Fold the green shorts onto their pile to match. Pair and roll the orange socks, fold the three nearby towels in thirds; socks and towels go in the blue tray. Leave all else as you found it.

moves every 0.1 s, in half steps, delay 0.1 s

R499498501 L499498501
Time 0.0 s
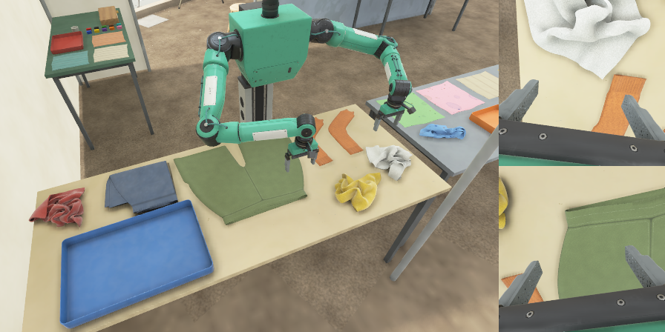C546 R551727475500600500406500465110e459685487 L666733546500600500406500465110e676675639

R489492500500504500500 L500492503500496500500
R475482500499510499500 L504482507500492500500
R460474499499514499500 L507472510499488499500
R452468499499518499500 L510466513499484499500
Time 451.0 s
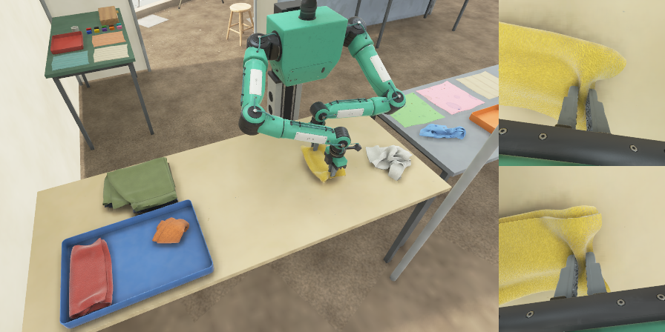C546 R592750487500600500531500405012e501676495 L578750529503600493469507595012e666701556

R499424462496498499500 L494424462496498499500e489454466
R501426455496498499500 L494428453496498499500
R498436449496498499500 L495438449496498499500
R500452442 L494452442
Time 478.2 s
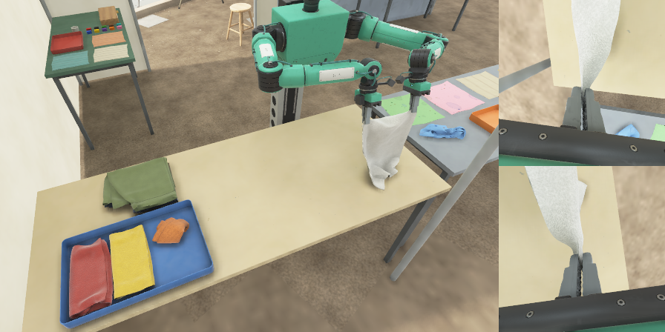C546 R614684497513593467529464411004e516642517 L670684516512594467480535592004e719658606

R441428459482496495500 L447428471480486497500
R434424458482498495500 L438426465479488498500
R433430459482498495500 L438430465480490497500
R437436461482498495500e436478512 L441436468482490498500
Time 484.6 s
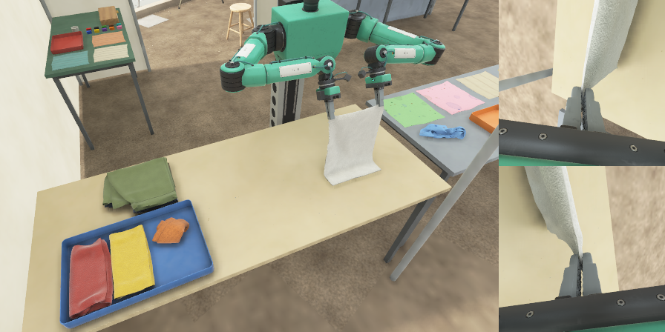C546 R584694513518585451529448420004e483647522 L642695534518585450471553580004e715665600

R478562560501500501500 L478562560503500500500
R476562559503500503500 L478560560504500501500
R476562559504500501500 L476560559504498501500
R478562560 L476562559504498501500
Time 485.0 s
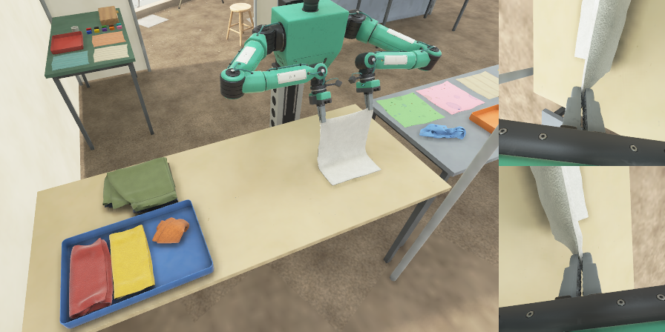C546 R579708525517586453530450419004e482655522 L638708547517586453470550581004e715673603

R476560559504500501500e499534501 L476562559504500501500
R476560559506498503500e506532503 L478562560506500503500
R478560560506498503500 L478560560506500503500
R478562560508500503500 L476560562508500503500
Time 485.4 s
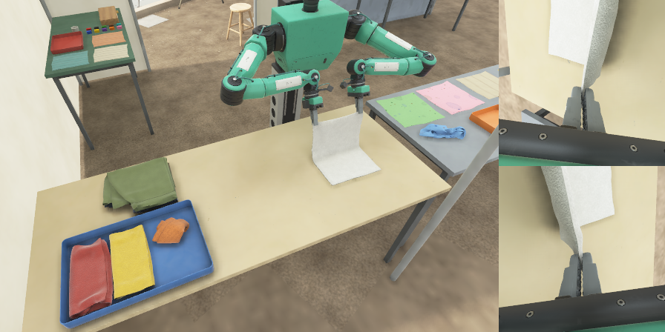C546 R575722538516588456531453417004e482664523 L633722560516588456470547583004e713683606

R478562560510500504500 L476562562510498504500
R476564562510500504500 L476564562510498504500
R476562562510500504500 L478562560510500504500
R475566563513500504500 L475566563513500504500e491538517
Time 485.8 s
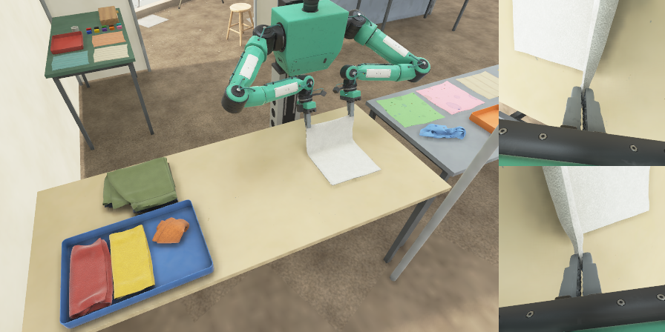C546 R570736551514592462531460414004e484675525 L628736573514592462468540586004e711693610

R473572567514500506500 L473572567515500505500
R472578572518500507500e504550516 L473576570518500507500
R472576572521500507500e501546518 L473576570520500509500
R478564560518498507500e498538516 L476564562518500507500
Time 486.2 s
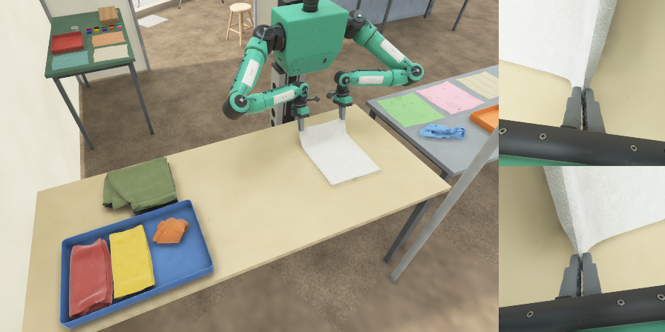C546 R564753566510596474533472410004e484686528 L623753587510596474467528590004e709702615

R484546544514498506500 L482546545514500506500
R491522522508500503500 L492522524
hold
hold
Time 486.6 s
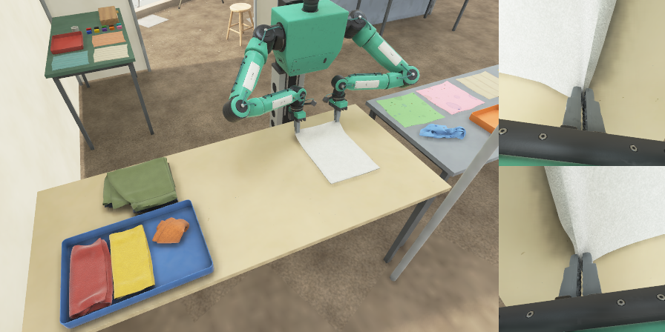C546 R562759571507598480534479408004e484690530 L621759593507598480466521592004e708705618

R499498501
L499500501
hold
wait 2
R503496497507500504500 L503496497508500503500
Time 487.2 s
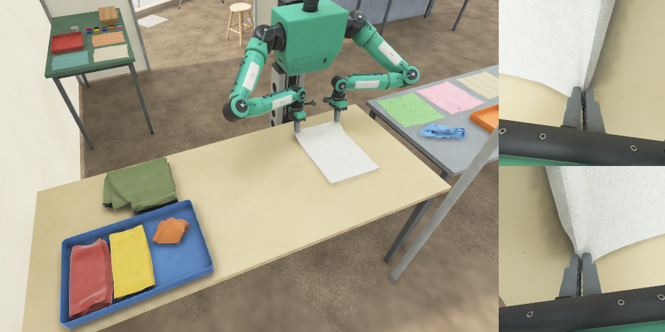C546 R562759572507598480534479408004e484690530 L621759593507598480466521592004e708706618

R504492493515500507500 L504492493517500506500
R506488486525500509500 L507486485525500509500
R506484480534500512500 L509482480532500513500
R509480475535500513500 L510478476535500513500
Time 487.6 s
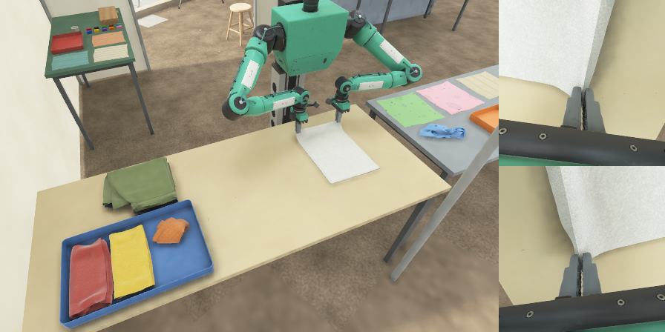C546 R563757568501600498535497406004e482684528 L622757590501600497466503594004e711701617

R512478472535500513500 L510478473535500513500
R515478469531500512500 L512478469531500512500
R515480466525500509500 L513480465525498509500
R516480462521500507500 L516482459521498507500
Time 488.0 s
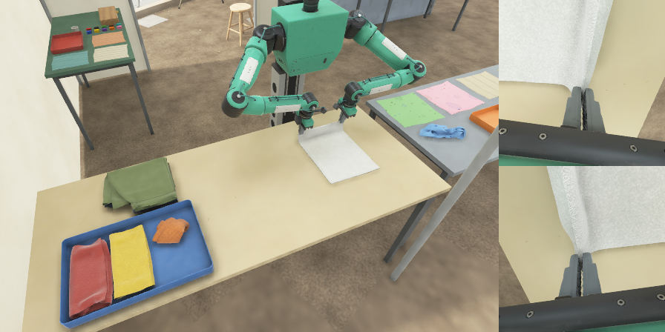C546 R567752561493598520534521408004e483678526 L625752583493598520466479592004e711696613

R518482458520500509500 L518484458520500509500
R519488454520500509500e526488489 L518488455520500509500
R518496455520500509500e528492489 L519492454520500509500
R519500457521500507500 L519500457520500509500
